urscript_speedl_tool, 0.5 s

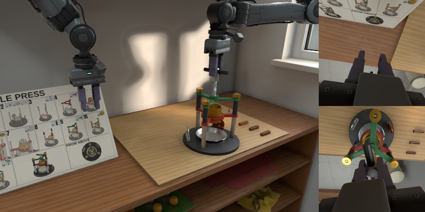R 208 207 891, 0 100 0, 70 0 72, 24. L -217 268 709, 0 100 0, 86 0 51, 30. Base. Camera 505, 0 36 93, 100 1 0

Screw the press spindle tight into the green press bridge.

speedl(in_tool([0.000, 0.000, 0.001, 0.00, -0.01, 0.00]), a=5) # right
rq_move(57) # right
speedl(in_tool([0.000, 0.000, 0.000, 0.00, 0.00, 0.00]), a=5) # left
rq_move(173) # left
set_base([0.000, 0.000, 0.000])
